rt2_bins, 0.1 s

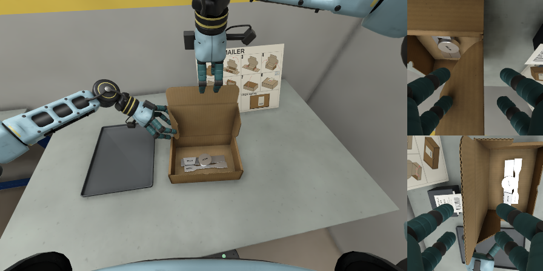R 506 -11 1193, 21 1 -98, -98 -7 -21, 45, tips 19 -31 131, 19 31 131, -19 31 131, -19 -31 131. L 509 120 998, 2 -74 -67, 100 6 -4, 53, tips 19 35 131, 19 -35 131, -19 -35 131, -19 34 131. Base. Head 0 52. Camera 129 1 1435, 61 0 -79, 0 -100 0

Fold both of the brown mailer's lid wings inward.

0 128 128 128 128 128 128 151 128 128 128 128 128 128 128 128 128 128 128 128 128 128 128 128 128 128 132 128 128 128 128 128 128 128 128 128 128 128 128 128 128 128 128 128
